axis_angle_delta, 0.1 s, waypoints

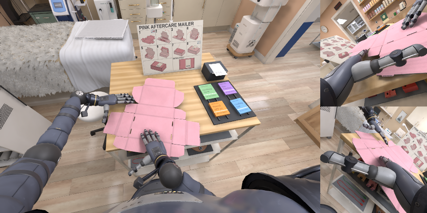R 303 8 853, 15 9 -98, 95 26 17, 96, tips 122 2 32, 27 143 97, 3 156 98, -18 146 96, -38 124 85. L 580 160 850, -3 -38 -92, -16 91 -37, 96, tips 122 -1 31, 26 -143 97, 3 -151 104, -17 -145 97, -39 -125 82. Base. Head -8 54. Camera 122 -10 1481, 58 -8 -81, -14 -99 0

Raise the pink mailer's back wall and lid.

right position: -0.3 0.0 -1.6; rotation: -0.35 0.91 0.23 0.6; thumb: 0.0 -0.1 -0.1; index: 0.0 0.0 0.0; middle: 0.2 -0.3 0.5; ring: 0.0 -0.1 0.1; little: 0.0 0.0 0.0
left position: 0.0 0.0 0.0; rotation: 0.47 -0.31 -0.83 0.6; thumb: 0.0 0.0 0.0; index: 0.1 0.0 0.0; middle: 0.0 -0.1 -0.1; ring: 0.0 0.0 0.0; little: 0.0 0.0 0.0
base: 0.0 0.0 0.0
